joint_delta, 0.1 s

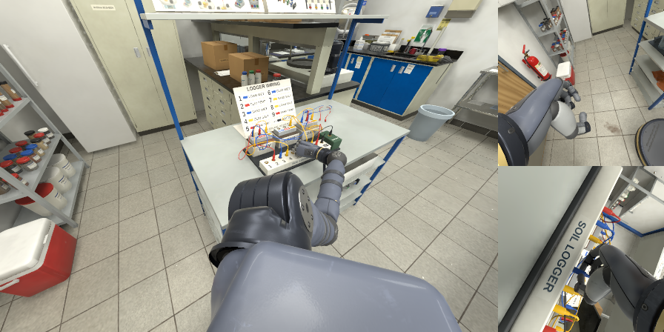R joints -29 23 107 72 95 -65 -154, -14 -829 76, 19 -95 -24, 98 20 -1, 0, tips 17 36 106, 19 56 107, 7 45 63, -10 43 56, -22 42 51. L joints 96 76 -86 102 114 -63 0, 500 299 243, -17 -30 -94, -86 51 -1, 14, tips 17 -27 107, 17 -68 108, 6 -43 74, -10 -41 66, -21 -39 60. Torso joints 714. Base. Head -76 42. Camera 71 -80 573, 18 -72 -67, -97 -24 0

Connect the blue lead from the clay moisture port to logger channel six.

R502503499482500499487500t503516491i504484489m500500500r500499499l500500500 L502499500503497500505500t500500500m500500500l501500500 B500500500 E501500
